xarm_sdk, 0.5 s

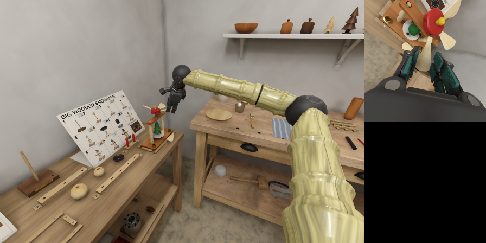R 873 -418 1055, 52 0 -85, 74 -49 46, 36. Base. Head -31 28. Camera 129 -48 1411, 76 -45 -48, -51 -86 0
arm.set_servo_cartesian([872.6, -418.4, 1054.8, 152.0, -14.6, 64.2])
arm.set_gripper_position(272)
base.move(0.0, 0.0, 0.0)
head.move(-30.8, 28.4)

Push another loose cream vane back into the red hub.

arm.set_servo_cartesian([880.7, -408.2, 1052.7, 151.9, -14.8, 64.2])
arm.set_gripper_position(0)
base.move(-0.1, 0.0, 0.0)
head.move(-30.7, 28.5)
